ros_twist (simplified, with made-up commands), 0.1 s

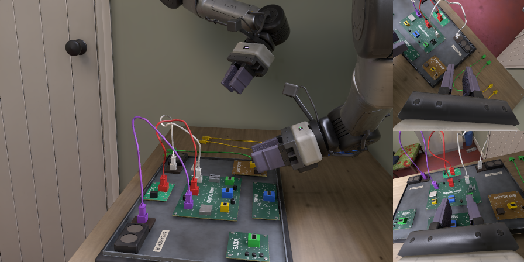R 74 -70 101, -57 72 -40, 79 62 0, 33. L 188 107 206, -62 13 -77, 21 98 0, 21. Base. Camera -476 -478 344, 66 70 -27, 73 -68 1

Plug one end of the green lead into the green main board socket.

right_twist: {linear: {x: 0.000, y: 0.000, z: 0.000}, angular: {x: 0.00, y: 0.00, z: 0.00}}
right_gripper: {position: 0.033}
left_twist: {linear: {x: 0.094, y: -0.006, z: -0.191}, angular: {x: 0.08, y: 0.27, z: 0.34}}
left_gripper: {position: 0.039}
cmd_vel: {linear: {x: 0.000, y: 0.000}, angular: {z: 0.00}}
